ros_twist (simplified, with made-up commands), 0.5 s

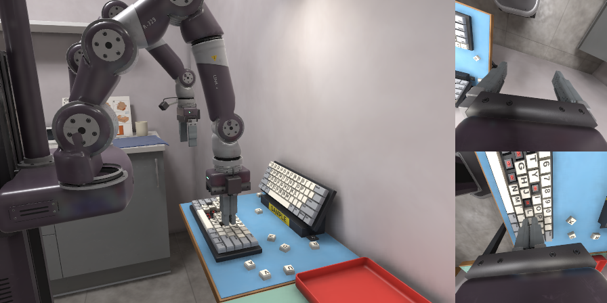R 339 -245 60, 0 0 -100, 99 -11 0, 6. L 382 178 177, 0 0 -100, 0 100 0, 94. Base. Camera 67 -816 369, 42 88 -22, 90 -44 -2

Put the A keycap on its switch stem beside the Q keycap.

right_twist: {linear: {x: -0.012, y: -0.205, z: -0.053}, angular: {x: 0.01, y: 0.00, z: 0.27}}
right_gripper: {position: 0.024}
left_twist: {linear: {x: 0.001, y: -0.002, z: 0.000}, angular: {x: 0.00, y: 0.00, z: 0.00}}
left_gripper: {position: 0.094}
cmd_vel: {linear: {x: 0.000, y: 0.000}, angular: {z: 0.000}}
